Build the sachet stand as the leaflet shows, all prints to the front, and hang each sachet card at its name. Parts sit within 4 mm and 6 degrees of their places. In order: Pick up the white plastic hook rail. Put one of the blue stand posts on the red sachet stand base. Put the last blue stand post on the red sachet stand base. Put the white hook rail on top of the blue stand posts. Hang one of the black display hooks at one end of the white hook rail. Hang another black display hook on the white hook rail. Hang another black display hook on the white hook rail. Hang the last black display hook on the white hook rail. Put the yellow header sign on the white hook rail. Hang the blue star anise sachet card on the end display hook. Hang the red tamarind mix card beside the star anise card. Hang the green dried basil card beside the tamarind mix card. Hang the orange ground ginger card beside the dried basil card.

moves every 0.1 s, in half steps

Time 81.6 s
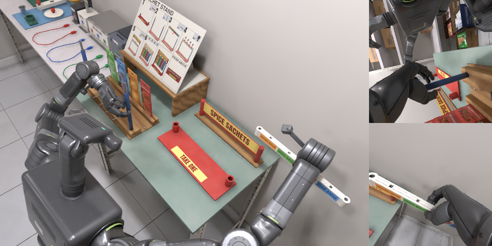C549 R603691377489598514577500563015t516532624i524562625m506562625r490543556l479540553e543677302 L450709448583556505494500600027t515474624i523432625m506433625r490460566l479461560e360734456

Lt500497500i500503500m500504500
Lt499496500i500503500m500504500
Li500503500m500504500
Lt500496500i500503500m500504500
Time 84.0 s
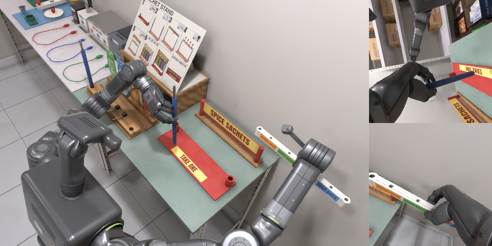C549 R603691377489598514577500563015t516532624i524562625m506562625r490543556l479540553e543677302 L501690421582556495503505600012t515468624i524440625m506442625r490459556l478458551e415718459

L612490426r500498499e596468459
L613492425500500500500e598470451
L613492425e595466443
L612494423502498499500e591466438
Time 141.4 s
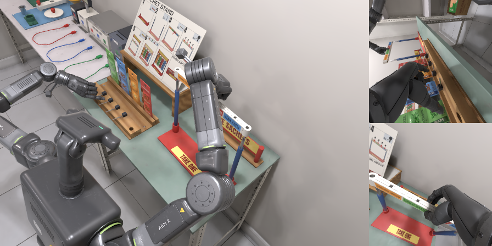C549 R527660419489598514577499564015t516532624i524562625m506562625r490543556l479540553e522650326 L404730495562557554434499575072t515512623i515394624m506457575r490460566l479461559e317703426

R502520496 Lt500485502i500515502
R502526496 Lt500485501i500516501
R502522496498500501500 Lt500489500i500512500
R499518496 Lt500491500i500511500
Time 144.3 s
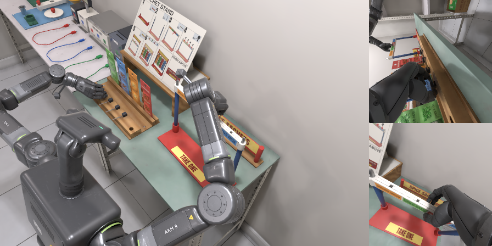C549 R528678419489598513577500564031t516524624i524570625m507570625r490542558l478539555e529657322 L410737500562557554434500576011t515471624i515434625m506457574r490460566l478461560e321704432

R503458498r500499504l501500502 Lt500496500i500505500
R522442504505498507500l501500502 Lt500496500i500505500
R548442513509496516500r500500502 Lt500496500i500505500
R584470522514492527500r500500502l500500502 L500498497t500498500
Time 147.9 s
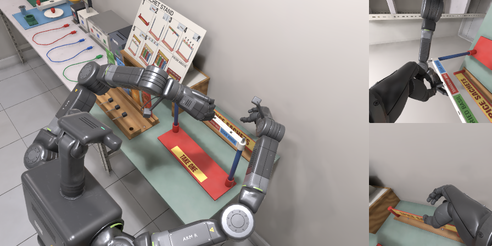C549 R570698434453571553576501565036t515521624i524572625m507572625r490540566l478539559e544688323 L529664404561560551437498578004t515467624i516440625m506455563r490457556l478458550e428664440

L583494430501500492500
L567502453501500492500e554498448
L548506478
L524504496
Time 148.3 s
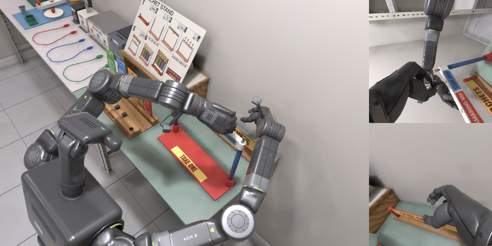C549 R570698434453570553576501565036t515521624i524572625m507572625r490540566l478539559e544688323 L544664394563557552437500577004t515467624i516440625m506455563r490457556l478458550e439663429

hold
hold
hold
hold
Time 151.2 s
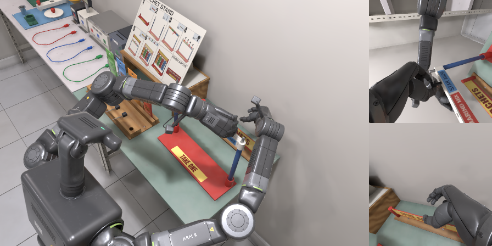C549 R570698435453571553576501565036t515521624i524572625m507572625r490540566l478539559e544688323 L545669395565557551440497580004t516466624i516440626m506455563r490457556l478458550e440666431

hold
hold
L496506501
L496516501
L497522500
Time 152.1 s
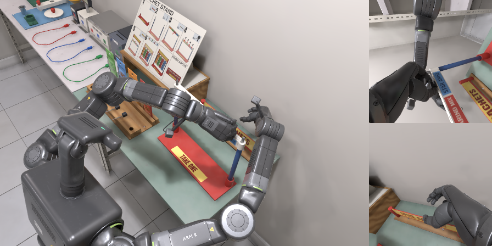C549 R570698435453571553576501565036t515521624i524572625m507572625r490540566l478539559e544688323 L545673395565557551440498580004t516467624i516440626m506455563r490457556l478458550e440668432

hold
hold
Lt500496499i500505499
Lt501500500i500501500
Lt500501500i500499500
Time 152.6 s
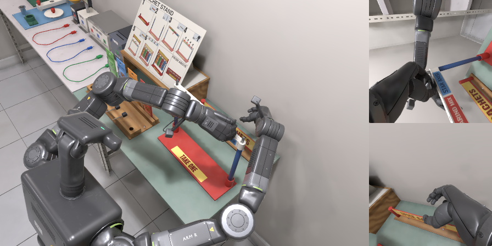C549 R570698435453571553576501565036t515521624i524572625m507572625r490540566l478539559e544688323 L545673395565557551440498580005t516468624i516439626m506455563r490457556l478458550e440668432

L494496499t500502500i500499500
Lt500502500i500498500
Lt500503500i500497500
Lt500508500i500491499m500501504r500501504l500501503
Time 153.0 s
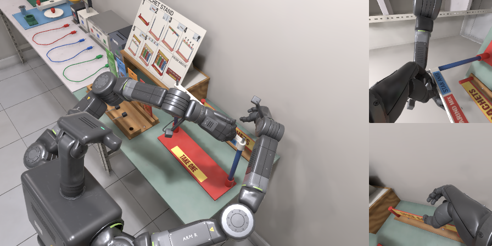C549 R570698435453571553576501565036t515521624i524572625m507572625r490540566l478539559e544688323 L545673395565557551440497580010t516471624i516436626m506455563r490457556l478458551e440668432

L493494497t500512500i500487499
L482484488i499490500m500501508r500502507l501502506
L466472480m500501507l500501503
L440462491496502498500m500500506r500499503l501502503e462478519
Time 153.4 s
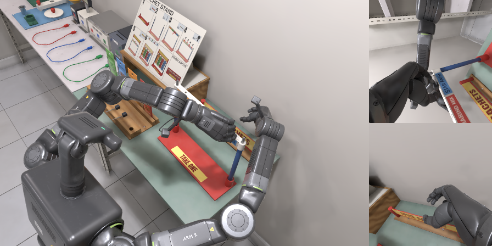C549 R570698435453571553576501565036t515521624i524572625m507572625r490540566l478539559e544688323 L541670393565557551440498580025t516481624i515425626m506457572r490459563l478460556e439666432

L416458513492504496500r500500502l501501503
L399466551488506494500r500500502
L394482579488506494500m500500501r500501502
L393500598488506494500l500500501
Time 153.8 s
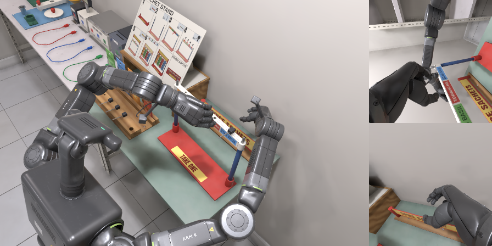C549 R570698435453571553576501565036t515521624i524572625m507572625r490540566l478539559e544688324 L522665403569557544443506582026t516482624i515425626m506457574r490459565l479461559e424667444

L393514598488506494500t499500500e389560583
L394526596489506495500e383566573
L396536593492504496500
L396548593
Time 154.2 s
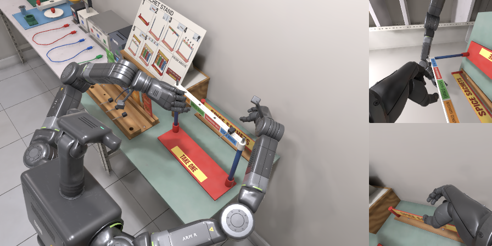C549 R570698435453571553576501565036t515521624i524572625m507572625r490540566l478539559e544688323 L503670421573557538446513583026t515482624i515425626m506457574r490459566l479461559e402679459

L398554591496500498500
L400558587
L402564586e371568505
L404568582500498503500
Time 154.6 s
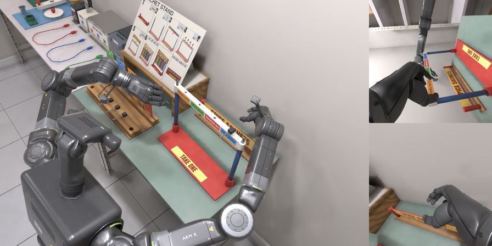C549 R570698435453571553576501565036t515521624i524572625m507572625r490540566l478539559e544688323 L484682438573556538446515583026t515482624i515425626m506457574r490459566l479461559e378694464

L404568580500496503500
L407570576
L404572575501496502500
L404574572502494503500
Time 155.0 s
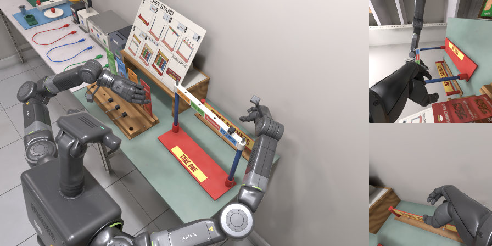C549 R569698435454571553576501565036t515521624i524572625m507572625r490540566l478539559e544688324 L467695451572557539444514582026t515482624i515425626m506457574r490459566l479461559e353704458

L403574571503494505500
L402574566503494505500
L403572564505494504500
L402570562506494505500
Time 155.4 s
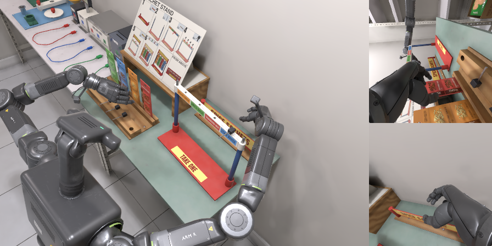C549 R569698435454571553576501565036t515521624i524572625m507572625r490540566l478539559e544688324 L448709465569558544440511579026t515482624i515425626m506457574r490459566l479461559e332704444

L399568559506494505500e434482431
L402562555506494505500
L405558550508496504500
L409554545509496506500
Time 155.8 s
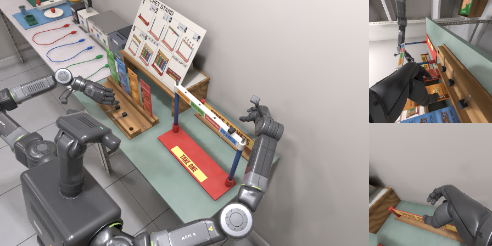C549 R569698435454571553576501565036t515521624i524572625m507572625r490540566l478539559e544688324 L427724478565558549437506577026t515482624i515425626m506457574r490459566l479461559e320701431

L416548540509494506500
L430536530506496505500
L451526520505496504500
L473512510
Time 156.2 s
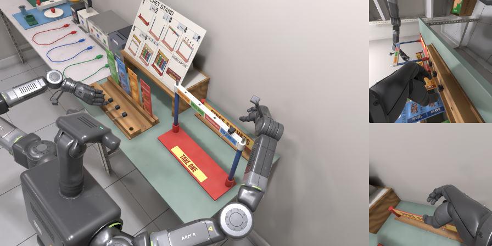C549 R569698435454571553576501565036t515521624i524572625m507572625r490540566l478539559e544688324 L415730483563557553435501576026t515482624i515425626m506457574r490459566l479461559e316700424

hold
L499498498501500502500
hold
hold
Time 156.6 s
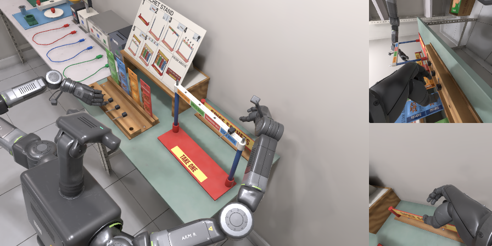C549 R569698435454571553576501565036t515521624i524572625m507572625r490540566l478539559e544688324 L414731484562557554434500575026t515482624i515425626m506457574r490459566l479461559e316700423

L508504504t500495500i500507499
L518510512
L526518516t500495500i500506500
L526518516t500496500i500504500
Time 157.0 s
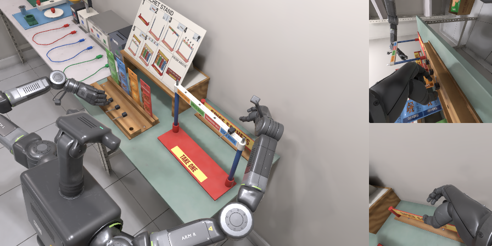C549 R569698435454571553576501565036t515521624i524572625m507572625r490540566l478539559e544688324 L416733486562557554434500575019t515477624i515431625m506457574r490459566l479461559e318700427

L525518514t500496500i500504500
L521514512501500502500t500496500i500505500
L513508505t500496500i500505500
Lt500496500i500505500
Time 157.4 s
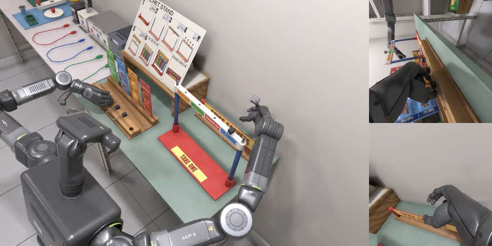C549 R569698435454571553576501565036t515521624i524572625m507572625r490540566l478539559e544688324 L420737489562558554435500576011t515473624i515436625m506457574r490459566l479461559e320701431

Lt500496500i500505500
Lt500496500i501505500
Lt500496500i501505500
Lt500499500i500501500
Lt500495498i500505498m500500499
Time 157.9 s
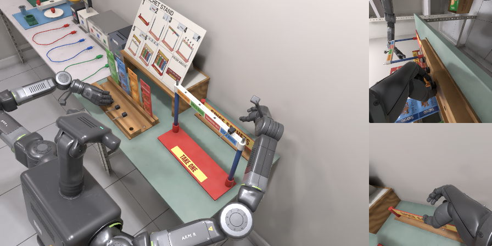C549 R569698435454571553576501565036t515521624i524572625m507572625r490540566l478539559e544688324 L420737489561558554434499575006t515469625i516441626m506457574r490459566l479461559e320701431

Lt501491497i501509496m500500497r500500497l501499498
hold
L500494497i501508498m500500497r500500497l501500497
L500478497m500500497r500500497l500500498
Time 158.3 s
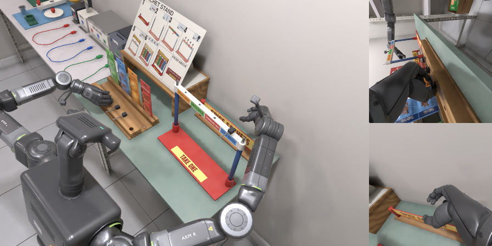C549 R569698435454571553576501565036t515521624i524572625m507572625r490540566l478539559e544688324 L420737489561558554434499575004t515468624i516442625m507456571r490459563l479461557e320701431

L502456496m500500497l500500498
L515436490498502501500m500500497r500500497l500500498
L531426478
L560424460494504502500m500500497r500499497l500499498
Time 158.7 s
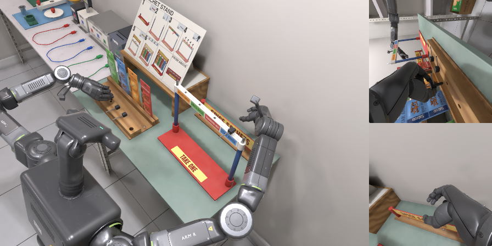C549 R569698435454571553576501565036t515521624i524572625m507572625r490540566l478539559e544688324 L422728488562558553435500576004t515468624i516442626m507456568r490460560l479461555e321701432

L584426446492506503500
L599428433491506504500m500500497r500499498l500499498
L600428430492506503500
L597426426492504503500m500499498r500499498l500499498
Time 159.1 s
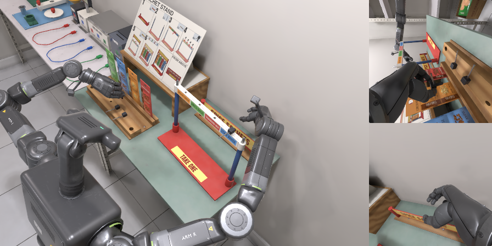C549 R570698435454571553576501565036t515521624i524572625m507572625r490540566l478539559e544688324 L441713476562563547438502578004t515468624i516442626m507456565r490459557l478459552e331704443

L595426426495502503500
L592424423496500505500e603496569
L592424423498500504500e610480562
L592424423498500504500e618464554
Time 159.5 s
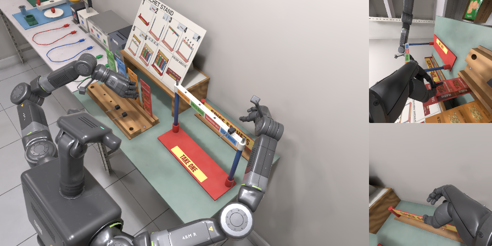C549 R569698435454571553576501565036t515521624i524572625m507572625r490540566l478539559e544688324 L459699462560566545439502579005t515468624i516442626m507455564r490458556l478459551e350704456

L594424422
L593426420501498502500
L594428422503496500500
L595432423
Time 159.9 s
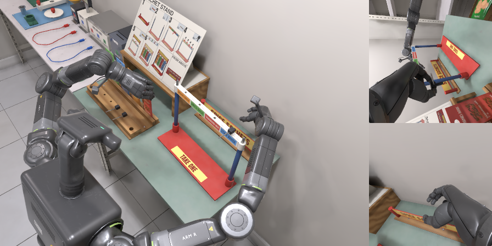C549 R570698435454571553576501565036t515521624i524572625m507572625r490540566l478539559e544688324 L475687449559567545438501579005t515468624i516442626m507455564r490458556l478459551e375694463

L597434422503496498500e622430492
L597438422507498495500e614430481
L598440421508498494500e611432473
L600446420507498493500e611442463
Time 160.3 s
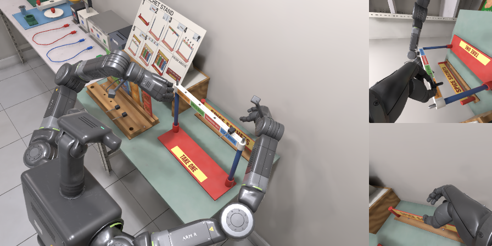C549 R570698435454571553576500565036t515521624i524572625m507572625r490540566l478539559e544688323 L496673433559565549436499577005t515468624i516442626m507455564r490458556l478459551e397681460

L603454420507500493500e610448454
L602462423507500493500e604456449
L600472427505502494500e592466447
L595480433504502492500e587476446
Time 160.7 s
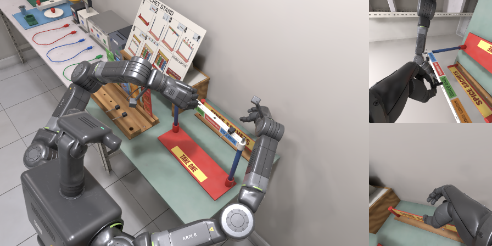C549 R570698435453571553576501565036t515521624i524572625m507572625r490540566l478539559e544688323 L517666418561560552436498577005t515468624i516442626m507455564r490458556l478459551e418671450

L588488441503504493500e576484449
L570498460503502493500
L547504484
L523506501
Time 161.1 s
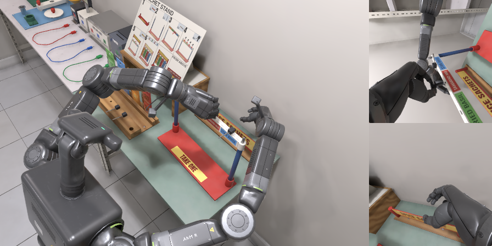C549 R570698435453571553576501565036t515521624i524572625m507572625r490540566l478539559e544688323 L532665409563558552437499577005t515468624i516442626m507455564r490458556l478459551e430669442

hold
L498498501499502498500
hold
hold
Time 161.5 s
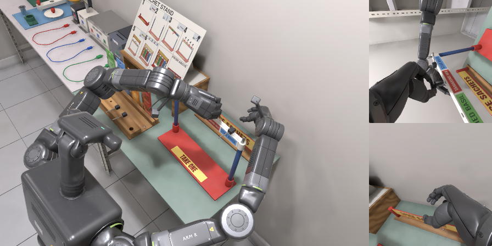C549 R570698435453571553576501565036t515521624i524572625m507572625r490540566l478539559e544688323 L533666410564557551437500578005t515468624i516442626m507455564r490458556l478459551e430670442

L497504502496504498500
L496510505495508496500
L497516507
L497514502
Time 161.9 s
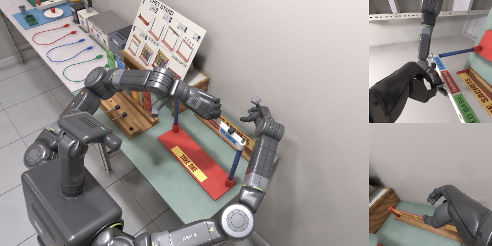C549 R570698435453571553576501565036t515521624i524572625m507572625r490540566l478539559e544688323 L533667410566558548440502580005t515468624i516442626m507455564r490458556l478459551e430672444

L497510500498500501500
hold
hold
hold
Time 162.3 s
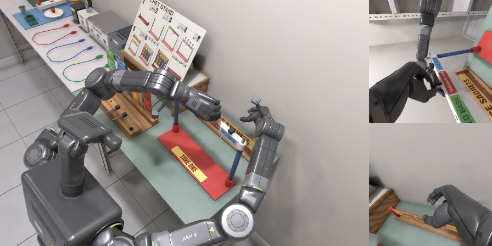C549 R570698435453571553576501565036t515521624i524572625m507572625r490540566l478539559e544688323 L533669410566558547440503580005t515468624i516442626m507455564r490458556l478459551e430673445

L497506500
L497516500
L497522500
L496520501
